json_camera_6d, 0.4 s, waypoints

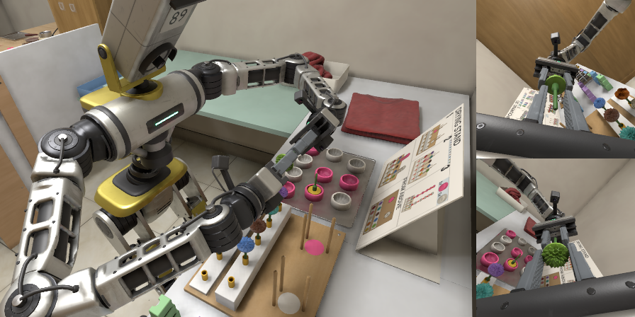R 94 9 638, 59 -50 63, 42 -47 -77, 38. L 119 -12 665, -59 50 -64, -42 48 77, 26. Base. Camera 1489, -4 -80 -60
{"right": {"position": [0.094, 0.009, 0.638], "rotation": [-0.683, -0.727, 0.068, 0.424, -0.472, -0.773], "gripper": 0.038}, "left": {"position": [0.119, -0.012, 0.665], "rotation": [-0.690, -0.721, 0.067, -0.424, 0.478, 0.769], "gripper": 0.026}, "base": [0.000, 0.000, 0.000]}

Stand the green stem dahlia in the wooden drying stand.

{"right": {"position": [0.090, 0.012, 0.634], "rotation": [-0.683, -0.727, 0.068, 0.424, -0.471, -0.773], "gripper": 0.033}, "left": {"position": [0.122, -0.015, 0.668], "rotation": [-0.690, -0.720, 0.068, -0.424, 0.479, 0.769], "gripper": 0.026}, "base": [0.000, 0.000, 0.000]}
